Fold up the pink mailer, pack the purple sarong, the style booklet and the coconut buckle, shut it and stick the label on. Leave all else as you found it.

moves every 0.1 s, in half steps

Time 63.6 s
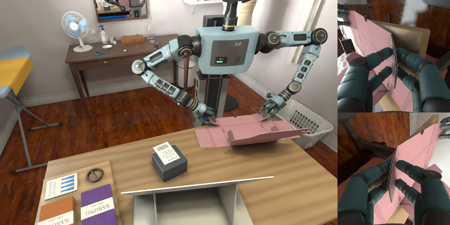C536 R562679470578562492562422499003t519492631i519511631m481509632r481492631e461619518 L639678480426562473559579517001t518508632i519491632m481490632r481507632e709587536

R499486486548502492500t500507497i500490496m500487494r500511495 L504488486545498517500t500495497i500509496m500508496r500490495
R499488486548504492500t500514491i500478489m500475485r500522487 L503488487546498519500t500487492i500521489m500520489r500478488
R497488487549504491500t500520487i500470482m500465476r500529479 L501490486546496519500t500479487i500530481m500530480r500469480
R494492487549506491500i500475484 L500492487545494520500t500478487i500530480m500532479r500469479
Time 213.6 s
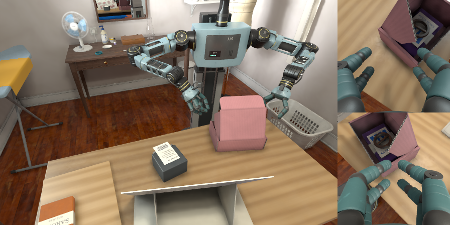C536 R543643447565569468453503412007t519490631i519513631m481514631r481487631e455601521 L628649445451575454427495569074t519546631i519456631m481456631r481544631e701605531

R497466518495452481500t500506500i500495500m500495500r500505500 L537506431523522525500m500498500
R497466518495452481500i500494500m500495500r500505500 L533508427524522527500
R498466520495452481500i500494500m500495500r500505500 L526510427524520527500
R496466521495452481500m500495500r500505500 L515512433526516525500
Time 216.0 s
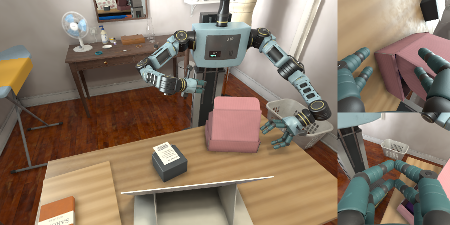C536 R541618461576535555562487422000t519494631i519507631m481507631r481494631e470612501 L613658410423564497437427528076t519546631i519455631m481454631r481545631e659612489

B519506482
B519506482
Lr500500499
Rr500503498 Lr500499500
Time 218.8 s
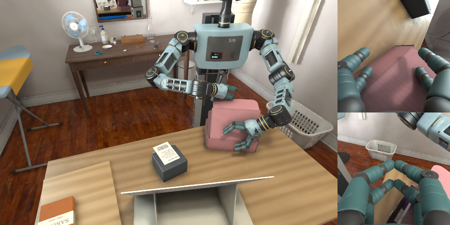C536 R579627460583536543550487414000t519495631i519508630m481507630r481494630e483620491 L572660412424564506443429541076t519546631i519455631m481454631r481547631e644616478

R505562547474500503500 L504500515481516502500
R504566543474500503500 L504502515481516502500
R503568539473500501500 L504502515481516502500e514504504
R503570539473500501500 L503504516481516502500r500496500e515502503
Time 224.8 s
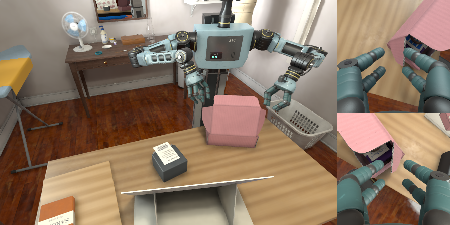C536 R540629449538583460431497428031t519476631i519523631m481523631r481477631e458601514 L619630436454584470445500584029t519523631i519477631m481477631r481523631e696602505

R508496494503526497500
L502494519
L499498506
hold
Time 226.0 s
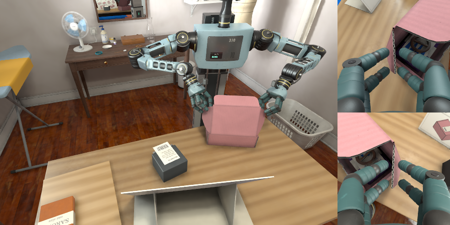C536 R545642445546568443428491431010t519486630i519512630m481514629r481486629e457604519 L613642438442568455446509584015t519516630i519485630m481485630r481514630e701603515

R506516495t500499501i500502501 Lr500503501
hold
Rt500504500i500497500m500498501r500502501 Lt500496500i500504500m500505500r500496500
Rt500505500i500495500 Li500505500m500505500
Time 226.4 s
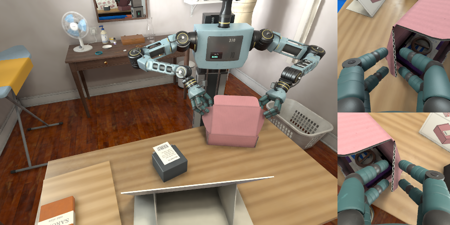C536 R546643444548566442429491431012t519486631i519514631m481515631r481485631e457605520 L613643437440565454446510584015t519515631i519484631m481485631r481515631e701604516

Rt500505500r500504500 Lt500495500m500505500r500495500
Rt500505500i500496500m500496500r500505500 Lt500495500i500505500m500505500r500495500
Rt500505500i500495500m500496500r500505500 Lt500496500i500505500m500505500r500496500
Rt500505500i500495500m500496500 Lt500495500i500505500m500505500r500495500
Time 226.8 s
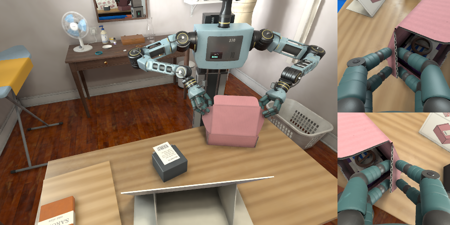C536 R546643444548566442428491431001t519492631i519510631m481511631r481490631e457605520 L613643437440565454446510584004t519510631i519490631m481491631r481510631e701604516

Rt500505500i500501500m500496500r500505500 Lt500495500i500505500m500505500r500495500
Rt499500500m500495500r500505500 Lt500495500i500503500m500503500r500495500
Rt500501499i500498499m500499500r500503500 Lt500496498i500507497m500508497r500493497
R501500502t500509495i500484493m500488494r500511494 Lt500489494i500520489m500520489r500482490
Rt500517491i500473486m500476486r500522486 Lt500482489i500530480m500530480r500472481
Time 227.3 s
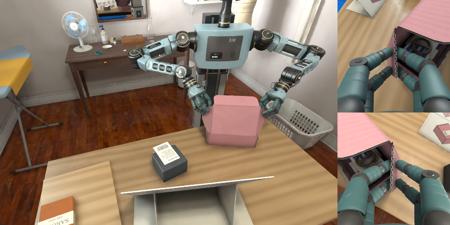C536 R546643444548566442429491431000t519493631i519509631m481509631r481493631e457605520 L613643437440566454446510584000t519507631i519492631m481492631r481507631e701604516

Rt500522487i500468479m500469479r500530479 Lt500481488i500531479m500531478r500471479
Ri500469480r500529480 Li500529480r500471480
Rm500471481
Lm500529480
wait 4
L498498501
L497498500
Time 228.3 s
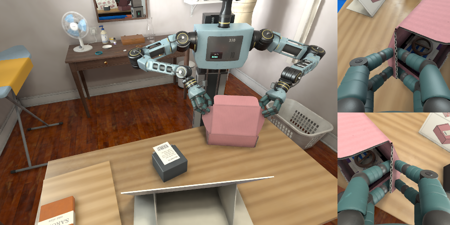C536 R546643444548566442428490431000t519494630i519507630m481507630r481494630e457605520 L613643437441566453446510583000t519507630i519494630m481494630r481506631e701604516

hold
hold
hold
R503496497509508492500 L494496499511492507500
R508492494517516483500 L492492496521484514500
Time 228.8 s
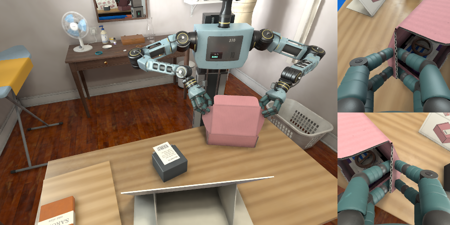C536 R546643444548566442427493432000t519494630i519507630m481507630r481494630e457605520 L613643436441566454444507582000t519507630i519494630m481494630r481506631e700604515

R510490490524524478500 L487490493530476517500
R511490491527528476500 L487490493532474518500
R512490490525530477500 L485490494530470517500
R514492491522534477500 L485490494525466518500
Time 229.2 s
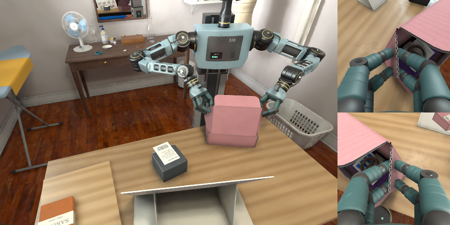C536 R548641442547568444417512445000t519494630i519507630m481507630r481494630e458607517 L611641435442568456432488572000t519507630i519494630m481494630r481507631e699606512

R514492491519536479500 L483492495522464518500i500528482
R516492492516538479500 L482492497521462516500
R518494493514538479500 L482492497518462516500
R519494495509540480500 L482494500514460517500
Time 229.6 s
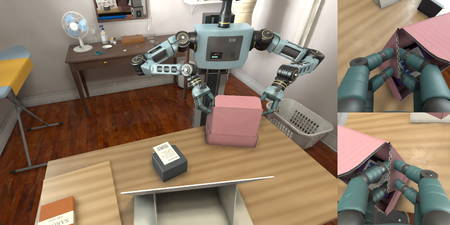C536 R550640440542569441410526466000t519494631i519507630m481507630r481494630e461612513 L608640434446569452420474554000t519508630i519494630m481494630r481507631e697607510

R519496498508542481500 L481496502511458517500
R518498500503540485500 L481498505505458516500
R515504506491528489500i500471482 L489502512493470513500i500526483m500529481r500470479
R512510511478514495500e511540522 L497508518478482511500
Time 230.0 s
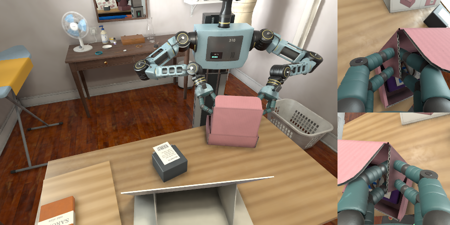C536 R552641440534566433407533484000t519493631i519506630m481507630r481494631e466618510 L606641434452566442412467535000t519508630i519495630m481494630r481507631e695610509

R507516512466502499500e503542544 L501516523465492508500
R506520511460494502500e500544557 L503520523461496506500
R505522503457490501500e499540562 L502524519458496506500
R505526496457488501500e502540563 L503526513457496504500e500548554
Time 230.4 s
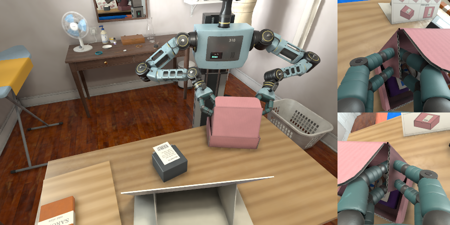C536 R553644441536550421407527475000t519493631i519506630m481507630r481494631e466624518 L607644437453550428412473538000t519508630i519495630m481494630r481507631e698613516

R504530489457486501500e509540565 L502530512456494503500e490564557
R503534487457486501500e515544565 L502532509456494503500e479578566
R501536489454486501500e524550574 L499534508456494503500e468586572
R501538492454488501500e537560581 L499536508454494501500e456594582
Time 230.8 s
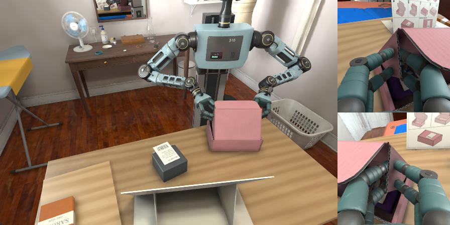C536 R553648438541531414409518463000t519493631i519506630m481507630r481493631e468631528 L607648437455531416411482541000t519508630i519494630m481494630r481507631e695624526

R500540497457490501500i500472482m500473482r500530478e556568591 L498538510457496501500e442596594
R501540502462492500500e575574599 L497538513459496500500e424596606
R502538509464496501500e597574607 L499538514463498499500e404594617
R500536513469498500500e611566605 L499536514467500498500i500526484m500527483r500469478e385586619
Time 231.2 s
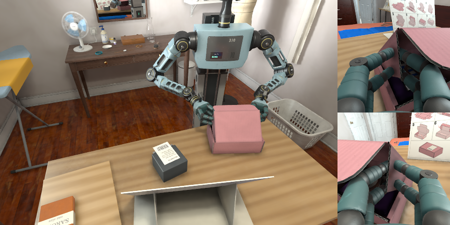C536 R553654438544512411410509457000t519493631i519507630m481507629r481493631e478642544 L607654439457511410410491542000t519508630i519494630m481494630r481508631e685639541

R499528511477500501500e589546577 L500528513477500498500e404560591
Re555524543 L501518507e439534555
Le472514523
hold
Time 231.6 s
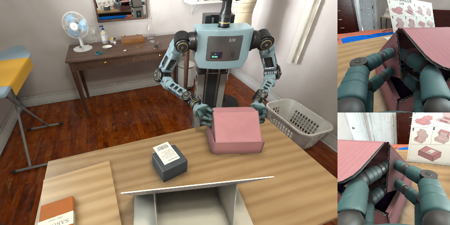C536 R553656439544505410410505457000t519493631i519506630m481507629r481494631e489648553 L608657440458505410409495542000t519508630i519494630m481494630r481508631e673647553

Rm499473483
hold
Lt500489495i500514494m500515493r500482491
Lt500501500i500499500m500501500r500501500
Lt500502500i500498500m500498500r500502500
Lt500504500i500496500m500496500r500504500
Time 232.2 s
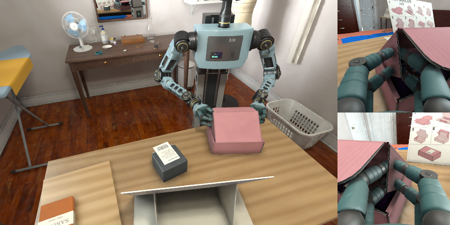C536 R553657439544505410410505457000t519493631i519506630m481507629r481494631e489648554 L608657440457505410410495542002t519511631i519492630m481492630r481510632e673647553

Lt500510500i500489500m500489500r500510499
L498500501t500512500i500485500m500485500r500513499
Lt500508500i500485500m500484500r500510499
Ri499473483m499473484 Li500493501m500491501r500505500
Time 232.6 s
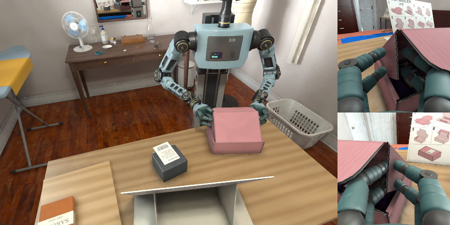C536 R553657439544505410410505457000t519493631i519506630m481507629r481494631e489648554 L607657440457505410410495543027t519521631i519478630m481478630r481521631e673647553

Li500498501m500498501
Li500501501
L507498512t500502500i500500501m500501500r500501500
L520496538i500499500
L532492546505506496500i500499500e537466539
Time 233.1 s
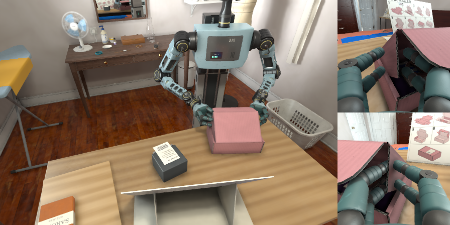C536 R553657439544505410410505457000t519493631i519506630m481507630r481494631e489648554 L608656441457505410410494543029t519523631i519477631m481477631r481522631e673646555

L535488536514514486500e600430486
L534484516524522478500e641392426
L534484501530528473500e647364393
L535486495531528472500e624346389
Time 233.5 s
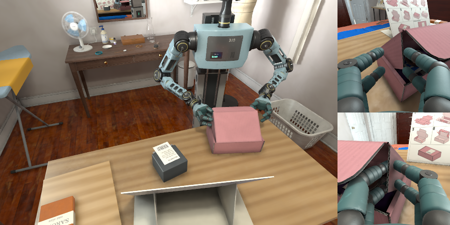C536 R553657439544505410410505457000t519493631i519506630m481507630r481494630e489648553 L614654446449518416414498551030t519523631i519477631m481477631r481523631e691632549

L533486496533530471500e596336393
L535486495532528469500e568342409
L538488492530526470500e543366432
L540488488530522473500t500509500i500491500m500491500r500509500
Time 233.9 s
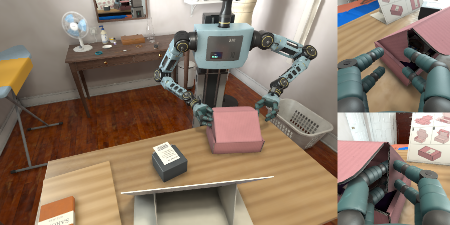C536 R553657439544505410410505457000t519493631i519506630m481507630r481494630e489648554 L618653445441541430424501565030t519523631i519477631m481477631r481523631e704608533

L539488484529522476500t500520500i500480500m500479500r500521500
L532486479530524480500t500521500i500478500m500478500r500522500
L528488459535526489500t500515500
L526488437540528501500
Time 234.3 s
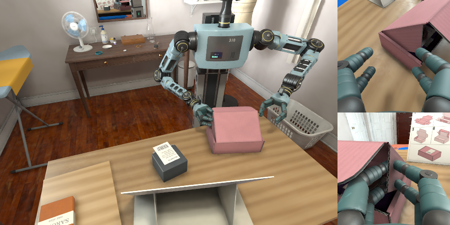C536 R553657439544505410410505457000t519493631i519506630m481507630r481494630e489648554 L625652441441560446432498573070t519544631i519457632m481457631r481543631e705600528

L524488419543528509500
Ri499473484m499474485r499530478 L522488410544526513500e454544399
L514492409543526514500e438540386
L502496413543522511500
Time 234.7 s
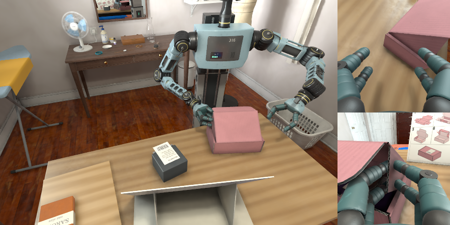C536 R553657439544505410410505457000t519493631i519506630m481507630r481494630e489648554 L629652427431566472444475579076t519546631i519454631m481454631r481546631e698607512

L478502422542510510500
L454510431543498509500
L429518442545486507500
L411522448546480506500
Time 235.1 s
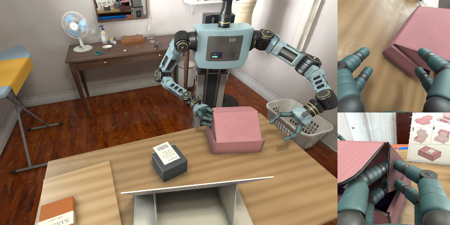C536 R553657439544505410410505457000t519493631i519506630m481507630r481494630e490648554 L624653415425566491450452572076t519546631i519454631m481454631r481546631e684610494

L400524453545478505500
L393524458542478504500
Rt501523486i499474484m499474484r499530477 L383524474531482503500
L373520487520488502500
